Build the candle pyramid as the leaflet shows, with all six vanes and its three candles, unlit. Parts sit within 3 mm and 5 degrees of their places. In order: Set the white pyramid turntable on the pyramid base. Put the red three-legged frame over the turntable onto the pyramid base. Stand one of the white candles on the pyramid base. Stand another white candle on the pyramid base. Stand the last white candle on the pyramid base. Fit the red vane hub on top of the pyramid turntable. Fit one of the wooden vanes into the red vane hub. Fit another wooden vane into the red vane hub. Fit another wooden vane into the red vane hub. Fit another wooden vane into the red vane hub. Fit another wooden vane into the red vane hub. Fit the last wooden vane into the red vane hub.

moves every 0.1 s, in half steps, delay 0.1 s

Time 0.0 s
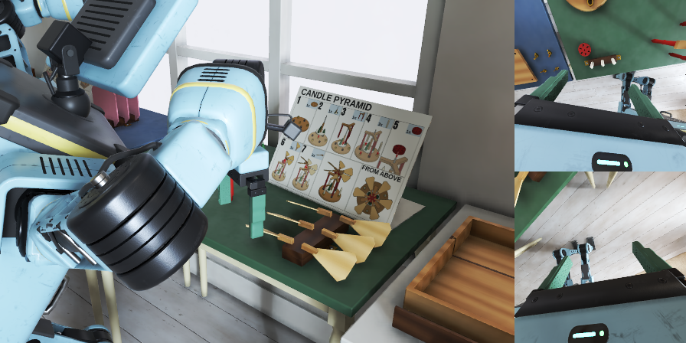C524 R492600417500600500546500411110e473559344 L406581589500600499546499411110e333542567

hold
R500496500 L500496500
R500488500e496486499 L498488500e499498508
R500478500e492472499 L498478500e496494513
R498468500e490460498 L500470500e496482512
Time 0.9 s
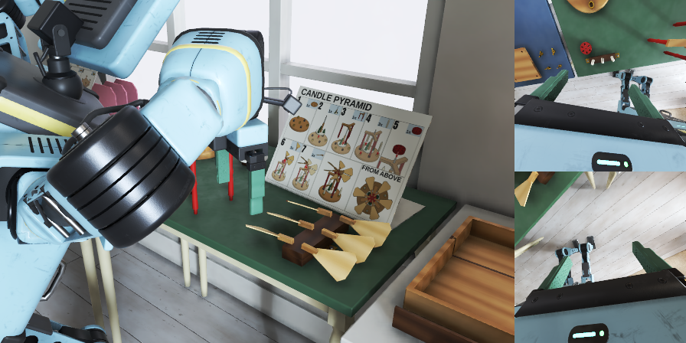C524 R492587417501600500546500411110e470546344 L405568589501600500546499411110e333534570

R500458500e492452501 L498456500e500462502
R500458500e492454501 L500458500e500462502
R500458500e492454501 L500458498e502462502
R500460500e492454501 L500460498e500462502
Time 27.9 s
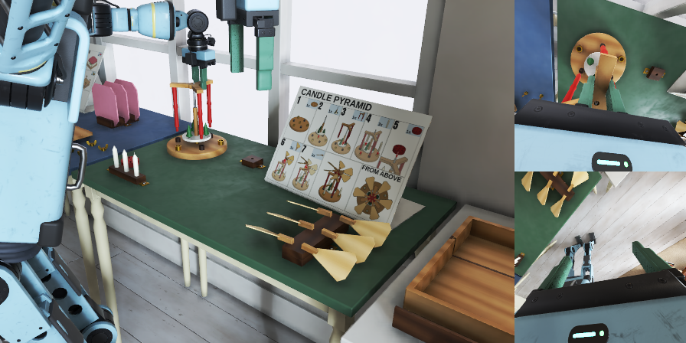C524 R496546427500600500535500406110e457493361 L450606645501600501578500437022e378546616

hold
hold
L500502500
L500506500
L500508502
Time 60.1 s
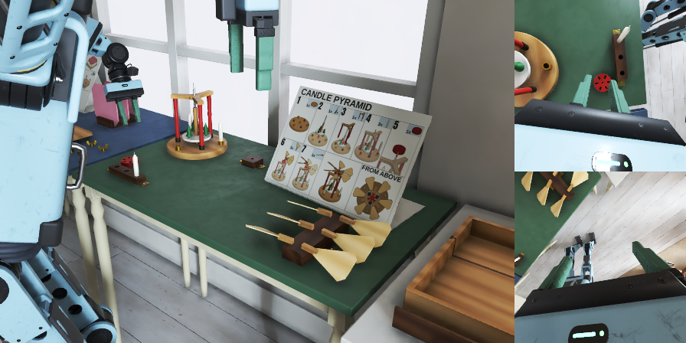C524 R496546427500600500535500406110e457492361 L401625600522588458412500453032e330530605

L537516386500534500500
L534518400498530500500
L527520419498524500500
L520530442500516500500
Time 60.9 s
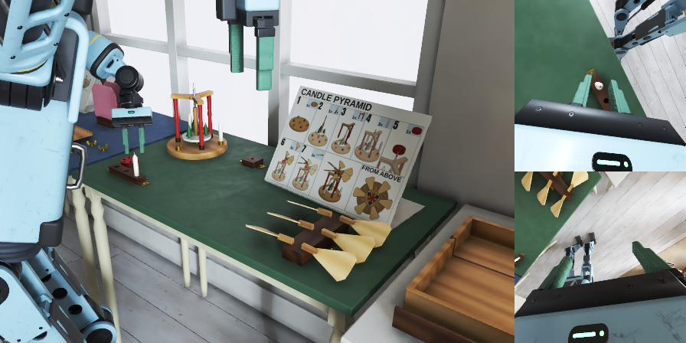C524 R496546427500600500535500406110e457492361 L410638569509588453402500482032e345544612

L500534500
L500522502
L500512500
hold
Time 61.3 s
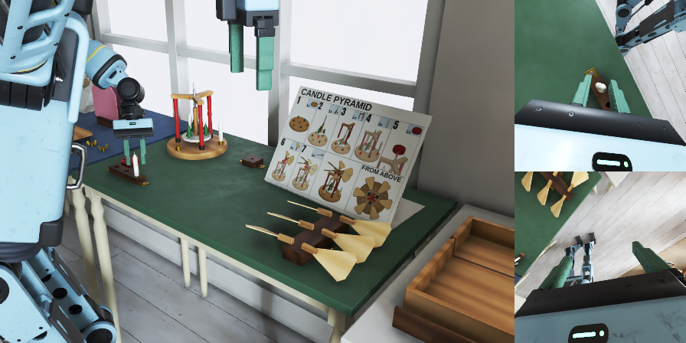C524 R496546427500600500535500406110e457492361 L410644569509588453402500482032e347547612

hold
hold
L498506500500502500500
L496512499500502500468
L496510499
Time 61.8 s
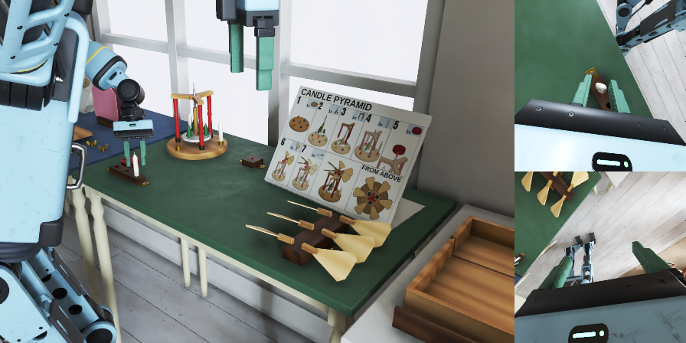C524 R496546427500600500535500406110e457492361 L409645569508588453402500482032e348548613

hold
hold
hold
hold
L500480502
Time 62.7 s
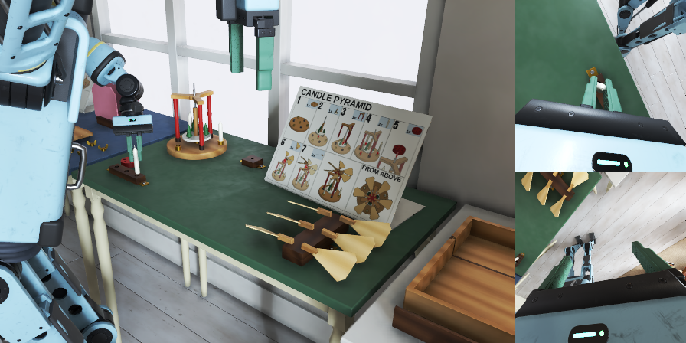C524 R496546427500600500535500406110e457492361 L411640572514588454404500471013e344543612

L531486572500430500500
L534484578500420498500
L535484583502416498500e479486491
L532484580502424500500
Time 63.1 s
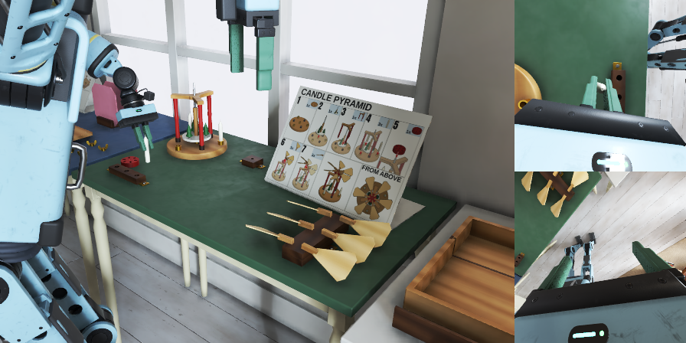C524 R496546427500600500535500406110e457492361 L418637588535588468433500425013e339538610

L529486574500430500500
L523488569500434500500
L523488569500434500500
L522488566500436500500
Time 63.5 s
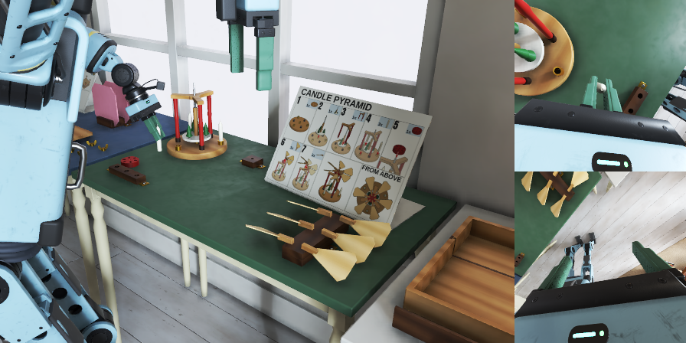C524 R497546427500600500535500406110e457492361 L424634604546588490479500402013e338537609

L521492560500444498500
L520498554500454498500
L518508539500472500500
L516514527
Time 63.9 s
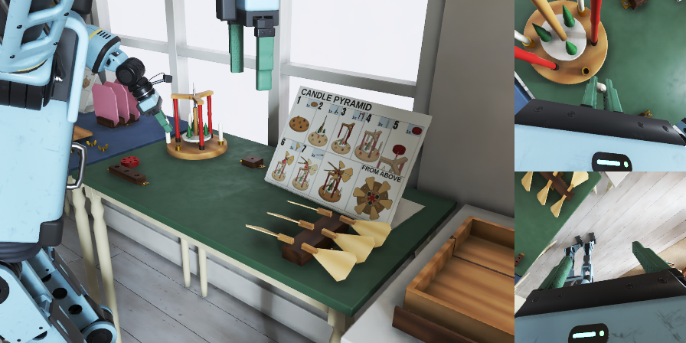C524 R496546427500600500535500406110e457492361 L429633616547588508517500401013e341540611

L510512514
L505508507
hold
hold
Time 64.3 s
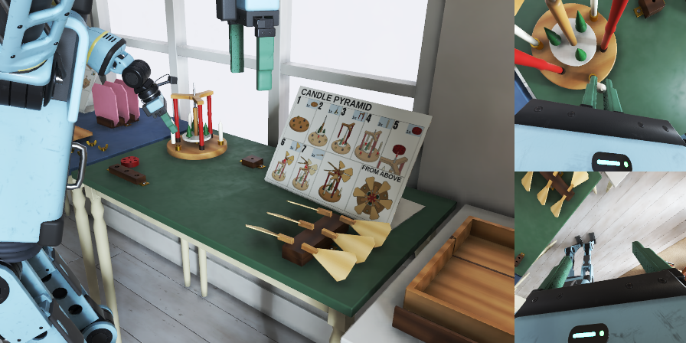C524 R496546427500600500535500406110e457492361 L431635619546588509519500402013e343541611

hold
L508500511498500500500
L517500523
L515504521
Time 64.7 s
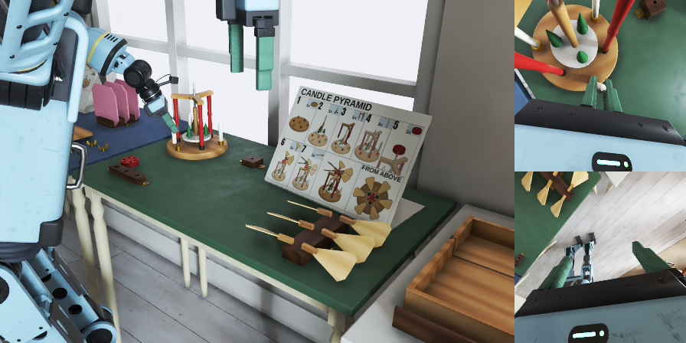C524 R496546427500600500535500406110e457492361 L433635621547588508519499402013e344542612

L506510511500500502500
L503510505
L502506500
L500502500
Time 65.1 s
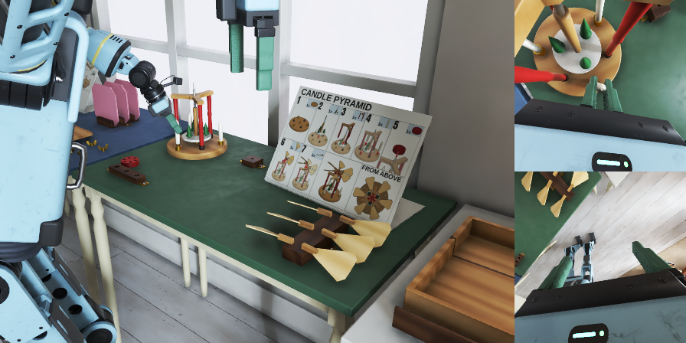C524 R496546427500600500535500406110e457492361 L434637623546589508519499402013e346544612

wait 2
L498502500
L498506502
L500508502
L500510500
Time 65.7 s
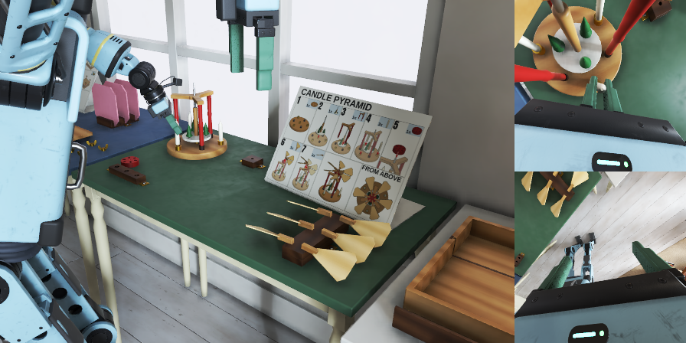C524 R496546427500600500535500406110e457492361 L434638623546589508519499402013e346544612

L500510500
L500512500
L500512500
L498512500
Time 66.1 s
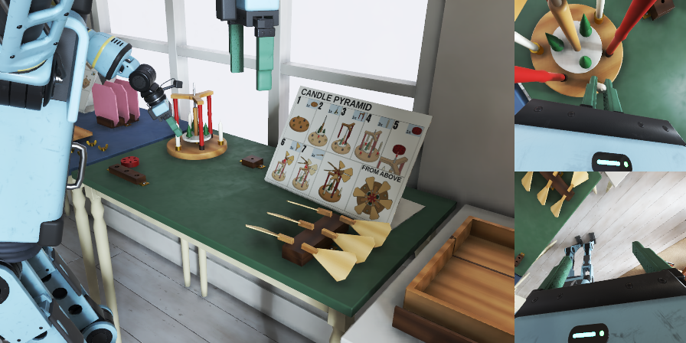C524 R496546427500600500535500406110e457492361 L434640623546589508519499402013e347545613

L498512500
L498512500
L500508500
hold
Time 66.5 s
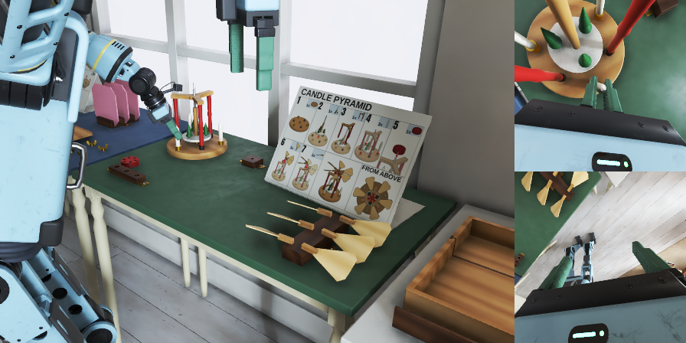C524 R496546427500600500535500406110e457492361 L434642623546588508519499402013e348546613

L500500500500500500500
hold
hold
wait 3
L500500500500500500515
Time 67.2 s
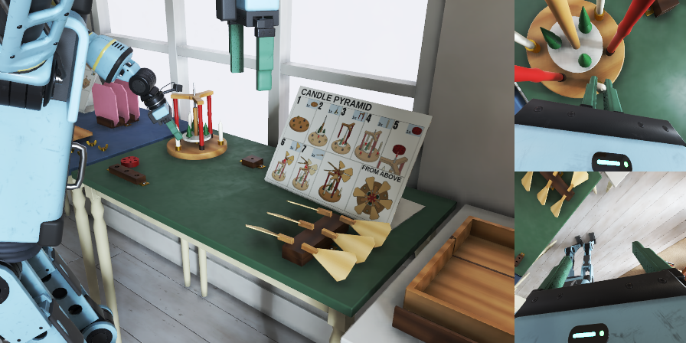C524 R496546427500600500535500406110e457492361 L434642623546588508519499402013e348546613

hold
hold
hold
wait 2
L480494497
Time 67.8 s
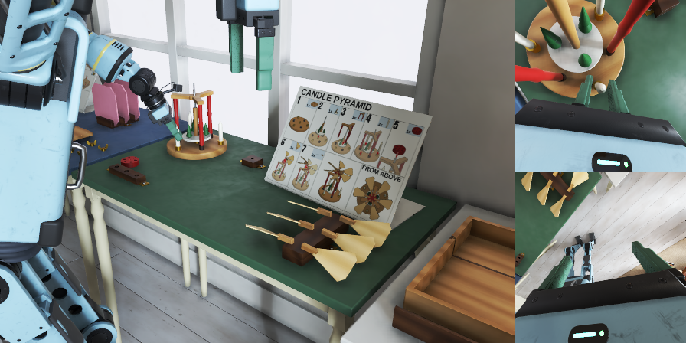C524 R496546427500600500535500406110e457492361 L434642623546588508519499402028e348546613

L461488492500500502540
L450488486499496504540
L449492479496492510540
L434502467493484521539
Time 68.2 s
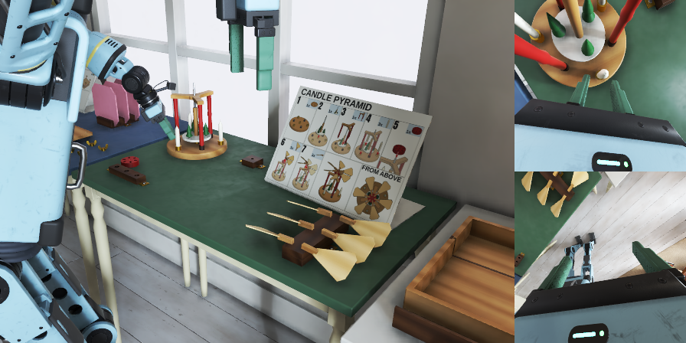C524 R496546427500600500535500406110e457492361 L425640621544589509521499402052e342540611

L422512457491478533500
L411518447487472540500
L406518442483470542500
L417518448482474538500
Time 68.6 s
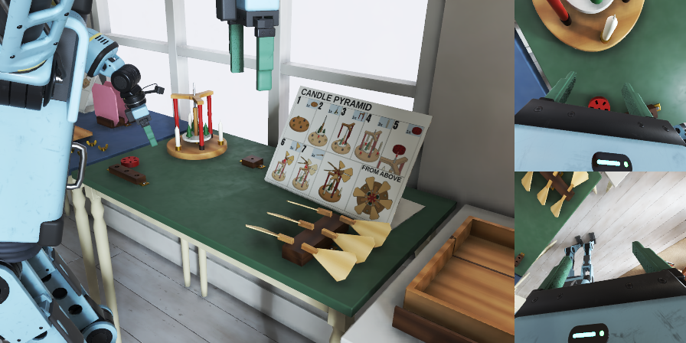C524 R496546427500600500535500406110e457492361 L407643611519598507538500408084e339537610

L436520459485478530500
L463526476491488517500
L485530490
L496524497498498502500
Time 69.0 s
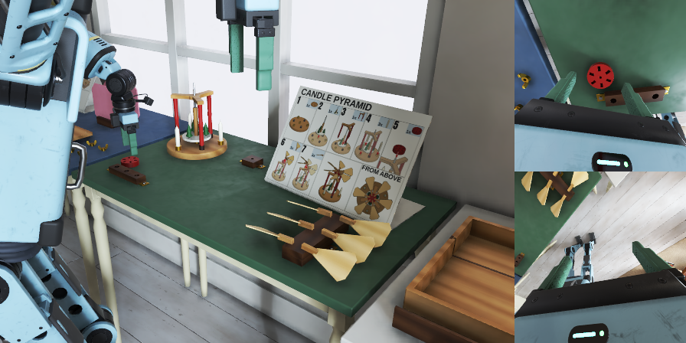C524 R496546427500600500535500406110e457492361 L396647604501600500550500413084e340539610

L498512500
L500504500500500500500
hold
hold
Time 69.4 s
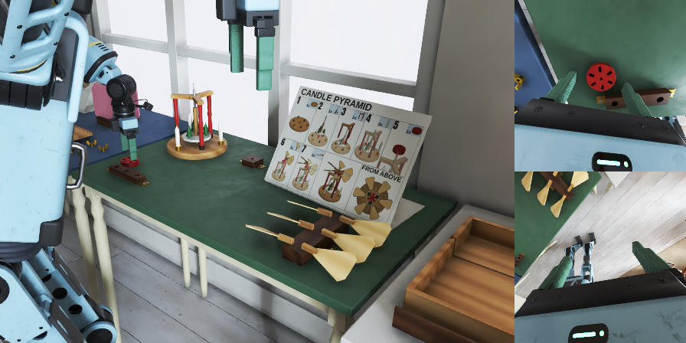C524 R496546427500600500535500406110e457492361 L395650604500600500550500413084e341540611

hold
L502520500500500500492
L502536498
L500536498
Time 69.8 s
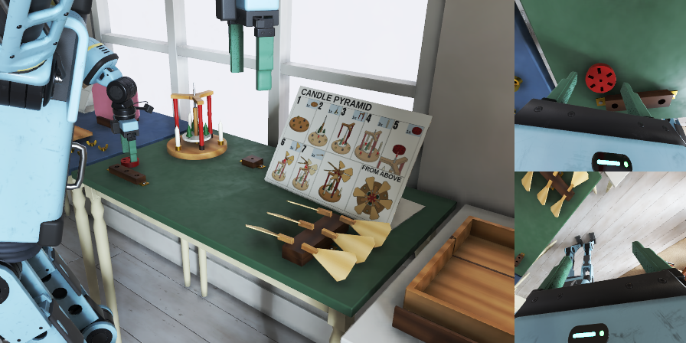C524 R496546427500600500535500406110e457492361 L396654604500600500550500413076e343543611

L500526500
L500514500
L500508500
hold
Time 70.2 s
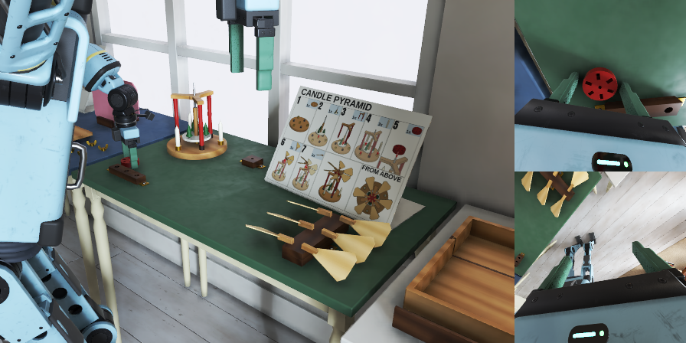C524 R496546427500600500535500406110e457492361 L396658604500600500550500413076e345545612

hold
L500500500502500500460
L500500500502500500460
L500500500500500500460
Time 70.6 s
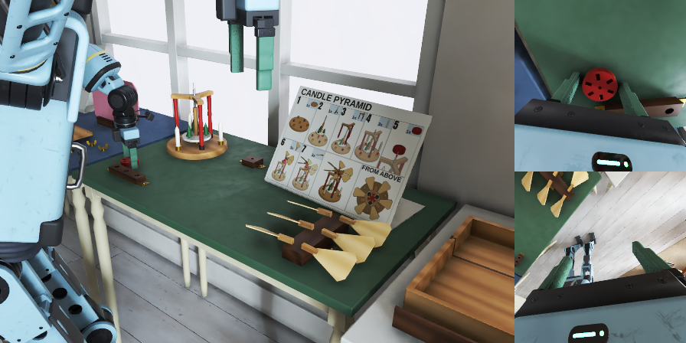C524 R496546427500600500535500406110e457492361 L396658604500600501550500413058e345545612

L500500500500500500460
L500500500500500500490
L500500500500500500490
L500500500500500500490
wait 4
L502480502
L507456505500498500500
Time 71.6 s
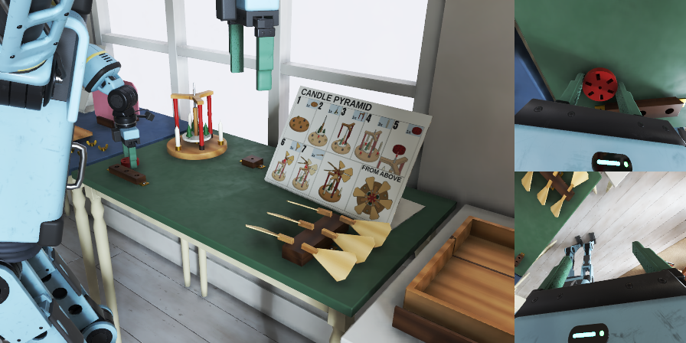C524 R496546427500600500535500406110e457492361 L396657604500600500550500413057e344544612

L518438513500492500500
L527428521500488500500
L536412526500486500500
L544400531500484500500
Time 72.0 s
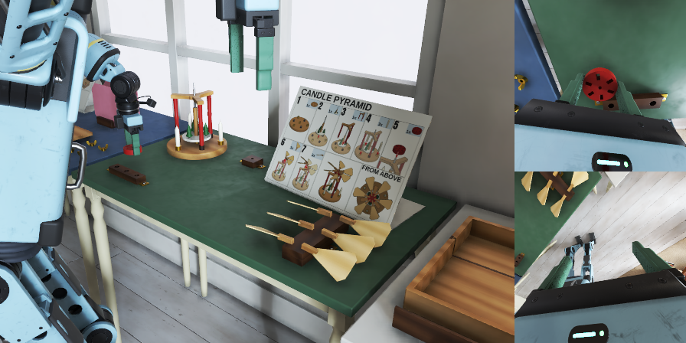C524 R496546427500600500535500406110e457492361 L400643607500600501555501417057e340538610

L543396533500482500500e485488493
L544394531498482500500e490498496
Re500502500 L543396533498482500500
L547396536500482500500
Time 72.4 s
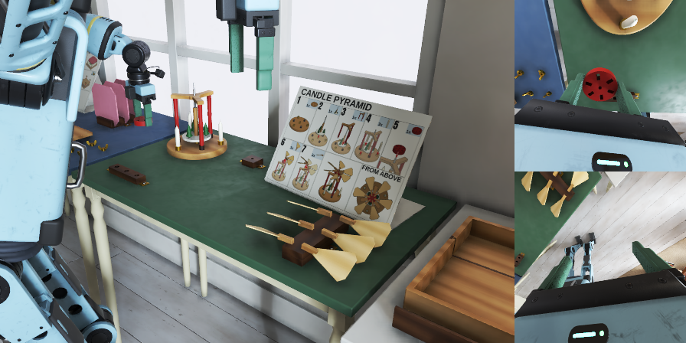C524 R496546427501600500535500407110e456491361 L410620614501600500566500425057e338536609

L551404537500482502500
L560402544502480500500
L571428552500478500500
L581448560500478500500
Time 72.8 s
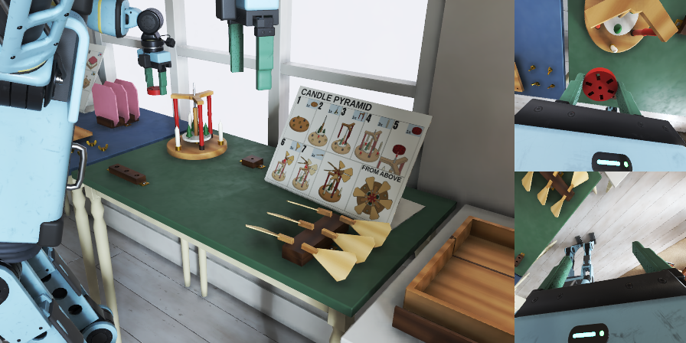C524 R496546427501600500535500406110e457492361 L422599622500600501576500435057e348540613

L587468565500480500500
L583482562502482500500
L569498552502486500500
L552508539502488500500
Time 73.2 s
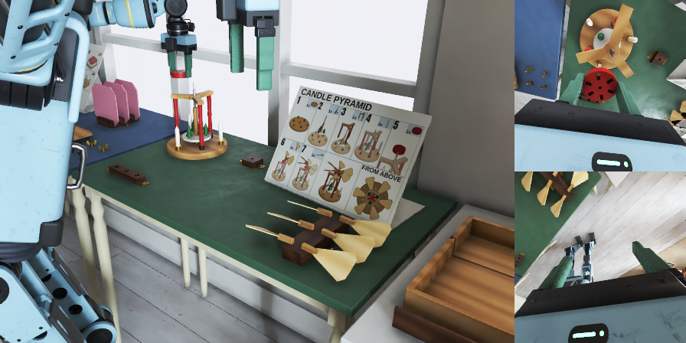C524 R497546427500600500535500406110e457492361 L440592635500600500585500447057e368547616

L529520523
L511528510
L500524502
L500514500
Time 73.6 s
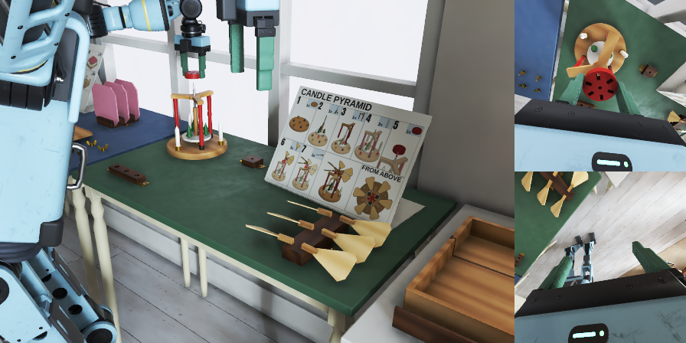C524 R497546427500600500535500406110e457492361 L446596639499600500587501450057e373549616

hold
hold
hold
L499502504
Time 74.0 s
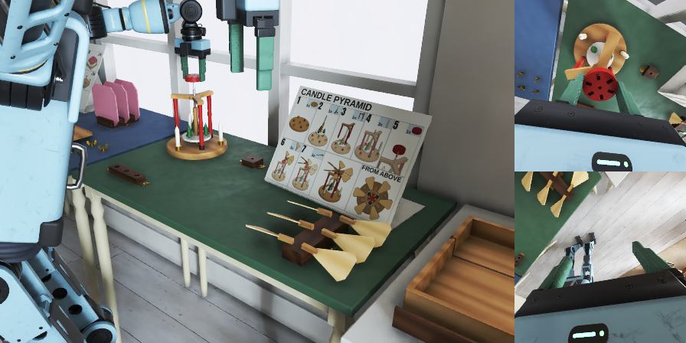C524 R497546427500600500535500406110e457492361 L446597639500600501587501450057e373549616

L499502506
L499502504
L500502500
L500502500
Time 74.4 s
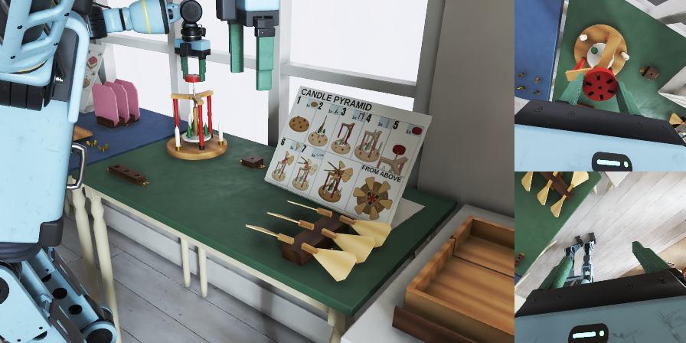C524 R496546427500600500535500406110e457492361 L446598640500600501587501450057e373549616

hold
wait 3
L500502498
L502506498
L500508498
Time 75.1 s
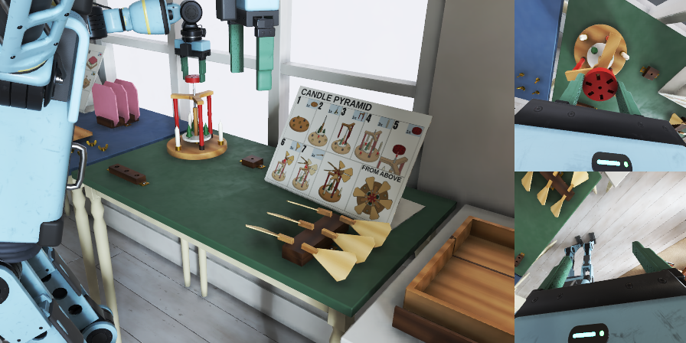C524 R496546427500600500535500406110e457492361 L446599640500600501587501450057e373550616

L500510498
L500510500
L500510500
L500510500
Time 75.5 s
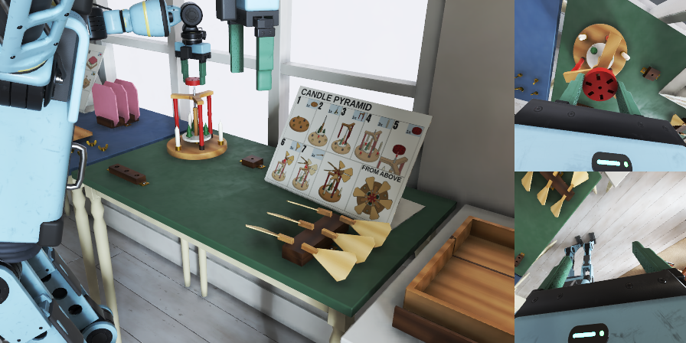C524 R496546427500600500535500406110e457492361 L446601640500600501587501450057e373550615

L500512500
L500512500
L500510500
L500510500
